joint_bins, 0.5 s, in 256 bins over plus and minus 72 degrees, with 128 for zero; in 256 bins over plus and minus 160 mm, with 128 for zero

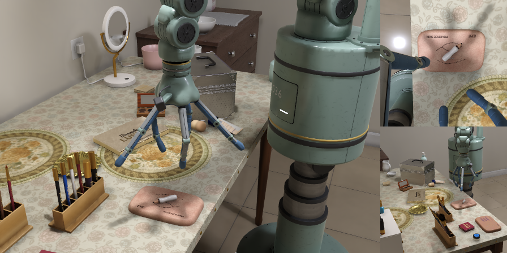R joints -3 17 -15 20 24 16 105, 505 148 136, 0 0 -100, -10 -99 0, 75, tips 0 -44 192, 138 -45 166, 26 35 192, -26 35 191, -136 -44 167. Torso joints 207. Camera 782 927 623, -33 -83 -45, -93 36 1

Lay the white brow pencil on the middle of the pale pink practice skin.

done
